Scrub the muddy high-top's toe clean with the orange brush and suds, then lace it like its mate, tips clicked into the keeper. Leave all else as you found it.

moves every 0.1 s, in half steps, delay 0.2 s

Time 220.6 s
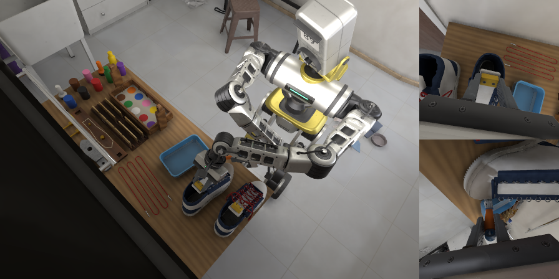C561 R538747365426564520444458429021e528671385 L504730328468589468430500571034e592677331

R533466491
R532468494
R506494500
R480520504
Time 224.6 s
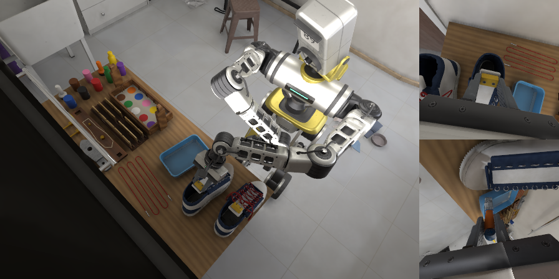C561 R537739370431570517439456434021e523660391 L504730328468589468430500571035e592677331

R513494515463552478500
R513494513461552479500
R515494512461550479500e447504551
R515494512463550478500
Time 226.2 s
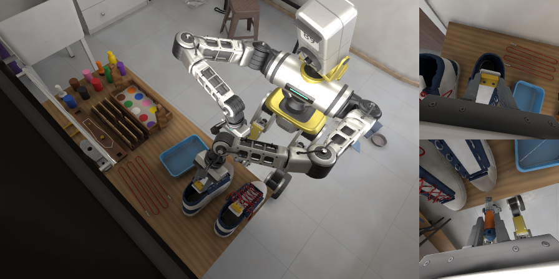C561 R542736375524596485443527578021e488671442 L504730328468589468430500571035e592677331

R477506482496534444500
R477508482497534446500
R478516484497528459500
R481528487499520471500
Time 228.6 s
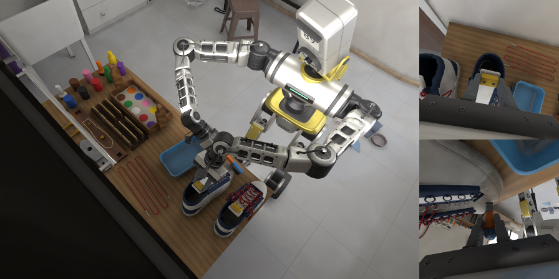C561 R531748368565566461505547588021e486691457 L504730328468589468429500571034e592677331

R470472518
R492496503
R515520489
R527532480
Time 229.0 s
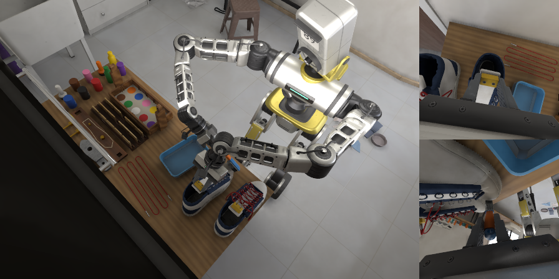C561 R526743371564566461505547588021e487689462 L504730328468589468429500571034e592677331

R526530483
R503506497
R481482513
R468468519499502504500
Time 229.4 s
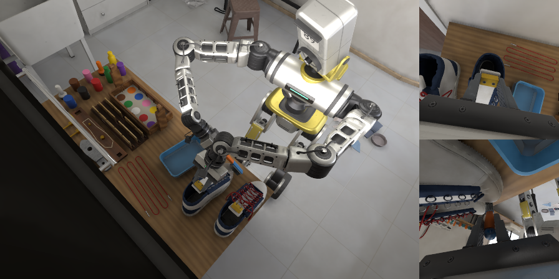C561 R531749368564567461505547588021e486691458 L504730328468589468429500571034e592677331

R472472516
R492494503
R515518489
R528532482e496504470
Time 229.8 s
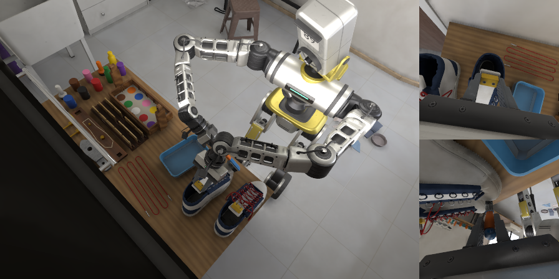C561 R526743371563567460505548588022e487690462 L504730328468589468429500571034e592677331

R526528483501502502500
R503506497
R480482511
R468468519
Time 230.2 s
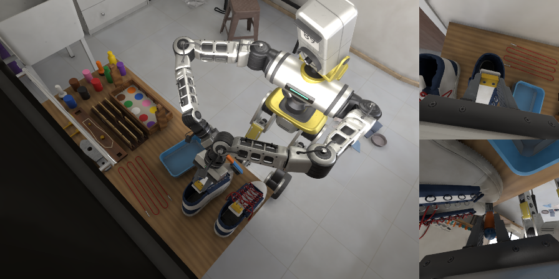C561 R531748368562567460505547588021e486690458 L504730328468589468429500571034e592677331

R470472516499502504500
R492496503
R517520488
R530532482
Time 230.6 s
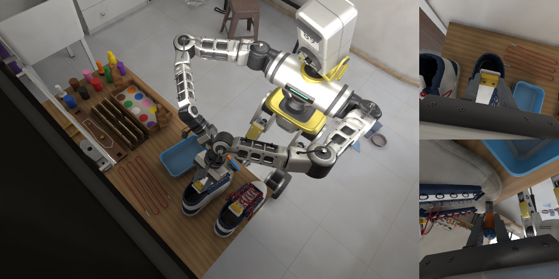C561 R526743371562568460505548588022e487689463 L504730328468589468429500571034e592677331

R526528483
R503506497
R480482511501502502500
R468468519
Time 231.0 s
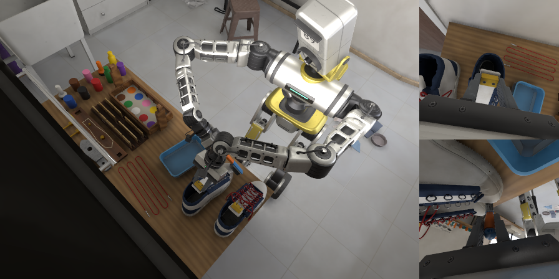C561 R531748368561568460505548588021e486690458 L504730328468589468429500571034e592677331

R470470516
R492494503
R515520489501500504500e496496482
R528532482
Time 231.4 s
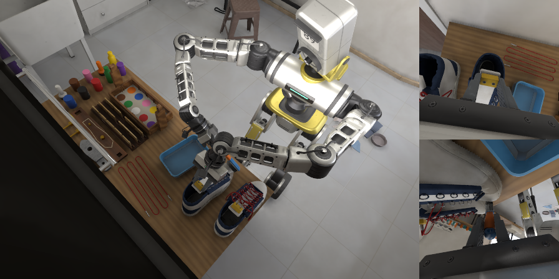C561 R526743371561568459505548588022e487689463 L504730328468589468429500571034e592677331

R527532480
R517522488499502503500
hold
hold
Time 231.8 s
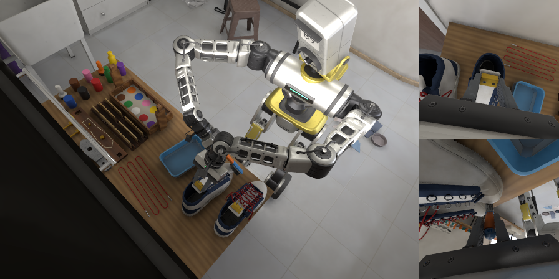C561 R531748368560569460505547588022e486690458 L504730328468589468429500571034e592677331

hold
R504490499506514504500
R511480494511528507500
R515480489511534507500
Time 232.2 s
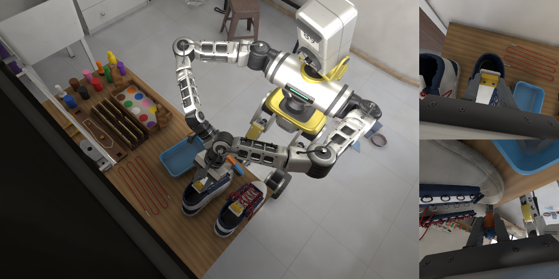C561 R532749367560569459505548588022e486690457 L504730328468589468429500571034e592677331

R516488484510534505500
R512498479510534505500
R508504479510532505500e500468462
R500508487506520504500e501478472
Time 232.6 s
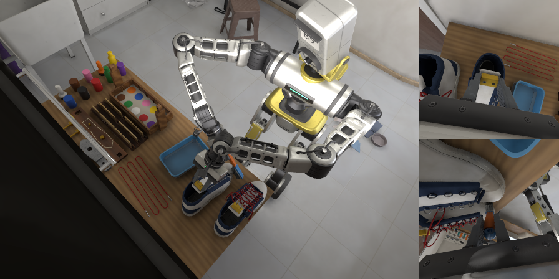C561 R534746365546575452523542588022e486684456 L504730328468589468430500571035e592677331

R493508498503508501500
R492506503
hold
hold
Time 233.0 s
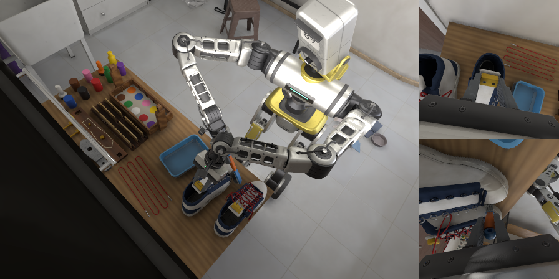C561 R535747362537578449535539585022e486680451 L504730328468589468429500571035e592677331

hold
R494506502503504503500
R492506503
R492506501503504503500
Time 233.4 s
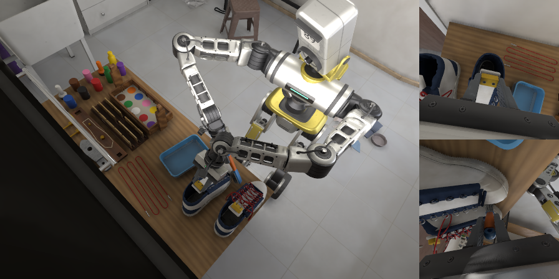C561 R534747362537578449535539585022e486680452 L504730328468589468429500571034e592677331

hold
R494504500503502503500
hold
R494502502
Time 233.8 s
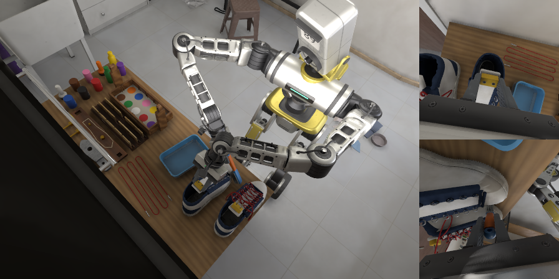C561 R534748362536578449537539585022e486680452 L504730328468589468429500571034e592677331

R489490510504502505500
R484474520504502507500
R480466523504504507500
R482470521504504507500
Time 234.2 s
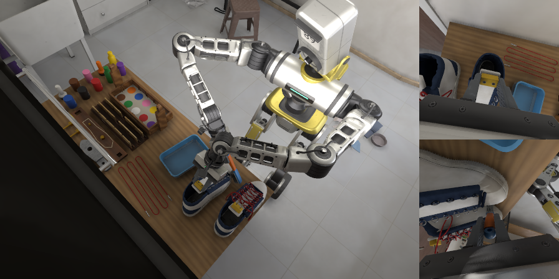C561 R533746363535579449536538585022e486679454 L504730328468589468429500570034e592677331

R495496504
R510524486
R517538475
R514534479
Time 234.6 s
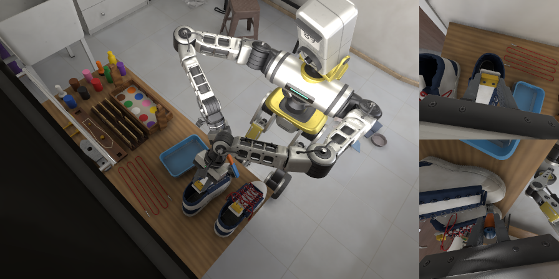C561 R531742366532581450536538585022e487678457 L504730328468589468429500571034e592677331

R501508497503502503500
R486480515
R477466527e506482536
R478468524
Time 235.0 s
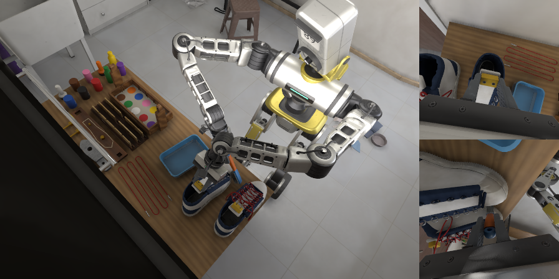C561 R534746363531581451536537585022e486678452 L504730328468589468429500571034e592677331

R496492506
R510522484501500504500
R517536475
R514534479501502502500
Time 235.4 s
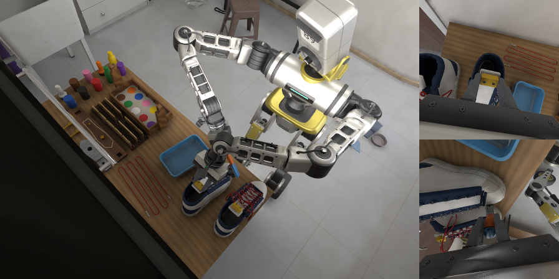C561 R531742366531581451537537585022e487677457 L504730328468589468429500571034e592677331

R501508497
R486480515
R478464524501502504500
R480468523
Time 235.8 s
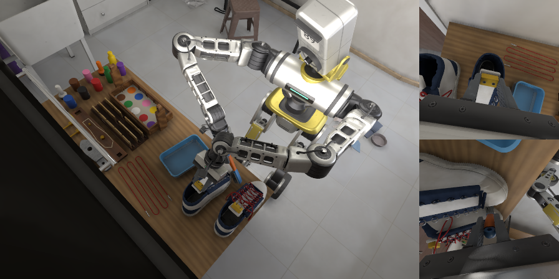C561 R533746363530582451536538585022e486678452 L504730328468589468429500571034e592677331

R496494506
R508522487
R517536475e498498450
R514534479e501498451
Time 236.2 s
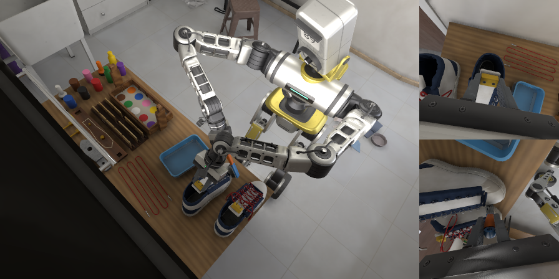C561 R532743366529582451536538585022e486677454 L504730328468589468429500571034e592677331

R501508496503502503500e499496490
R486480515e501494523
R479464526e504490539
R480466523
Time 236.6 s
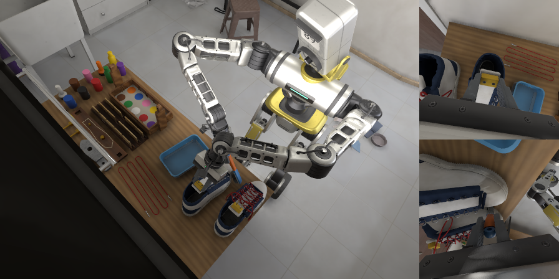C561 R534747363529582451536538585022e486677449 L504730328468589468429500571034e592677331

R495492504501500502500
R512522485501500502500
R520536477
R516532478
